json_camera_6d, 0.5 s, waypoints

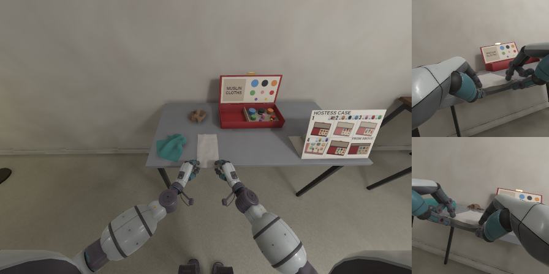R 66 184 819, -47 2 88, 0 -100 2, 1, tips 22 47 153, 23 82 155, 8 55 93. L -50 184 819, 46 2 89, 1 100 -3, 0, tips 22 -51 153, 23 -82 156, 9 -54 93. Base. Head 0 48. Camera 733, 0 -67 -74
{"right": {"position": [0.066, 0.184, 0.819], "rotation": [-0.885, -0.015, -0.466, 0.005, -1.000, 0.024], "gripper": 0.001, "thumb": [0.022, 0.047, 0.153], "index": [0.023, 0.082, 0.155], "middle": [0.008, 0.055, 0.093]}, "left": {"position": [-0.050, 0.184, 0.819], "rotation": [0.886, -0.026, -0.462, 0.012, 0.999, -0.033], "gripper": 0.000, "thumb": [0.022, -0.051, 0.153], "index": [0.023, -0.082, 0.156], "middle": [0.009, -0.054, 0.093]}, "base": [0.000, 0.000, 0.000], "head": [0.000, 0.837]}

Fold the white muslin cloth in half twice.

{"right": {"position": [0.066, 0.184, 0.821], "rotation": [-0.885, -0.016, -0.465, 0.004, -1.000, 0.027], "gripper": 0.000, "thumb": [0.021, 0.052, 0.153], "index": [0.023, 0.080, 0.155], "middle": [0.008, 0.055, 0.093]}, "left": {"position": [-0.050, 0.184, 0.820], "rotation": [0.887, -0.027, -0.462, 0.011, 0.999, -0.036], "gripper": 0.000, "thumb": [0.022, -0.062, 0.150], "index": [0.025, -0.066, 0.151], "middle": [0.009, -0.054, 0.088]}, "base": [0.000, 0.000, 0.000], "head": [0.002, 0.836]}
